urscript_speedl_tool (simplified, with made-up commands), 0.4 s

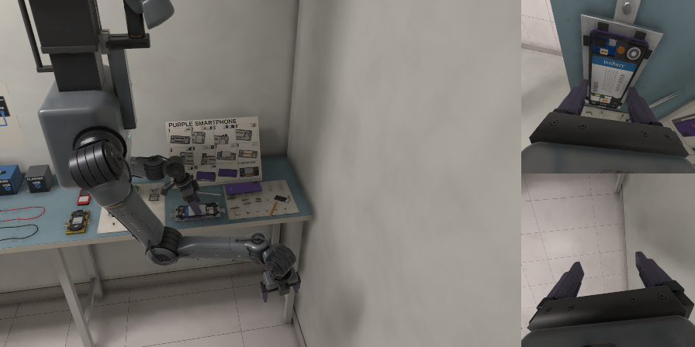R 95 1050 859, 6 97 25, 96 -13 26, 94. L -231 1069 1313, 34 94 3, -20 4 98, 70. Base. Camera 1106, 2 56 83, 100 -3 0

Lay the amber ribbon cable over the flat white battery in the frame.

right: speedl(in_tool([0.000, 0.000, 0.000, 0.00, 0.00, 0.00]), a=5)
right: rq_move(0)
left: speedl(in_tool([-0.097, -0.006, -0.020, -0.09, 0.04, -0.26]), a=5)
left: rq_move(174)
set_base([0.000, 0.000, 0.000])
